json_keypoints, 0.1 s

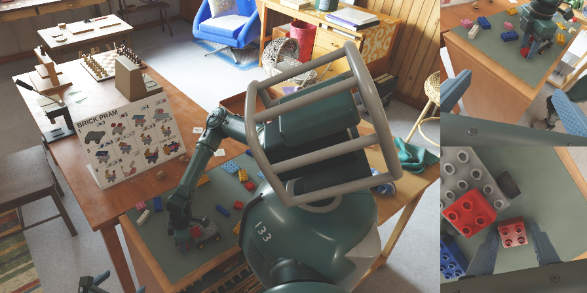R 358 -238 32, 1 0 -100, -22 98 0, 43. L 485 -21 149, -30 -84 -45, -94 34 0, 110. Base. Camera 169 450 1055, 6 -77 -64, -100 -7 -1
{"right": {"points": [357.1, -238.1, 152.1, 364.6, -268.5, 32.1, 350.9, -207.4, 32.1]}, "left": {"points": [521.0, 80.0, 202.7, 423.5, 0.9, 149.0, 545.9, -43.0, 148.9]}, "base": [0.0, 0.0, 0.000]}

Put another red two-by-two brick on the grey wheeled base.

{"right": {"points": [357.1, -238.2, 152.3, 362.3, -258.4, 32.3, 353.3, -217.7, 32.3]}}
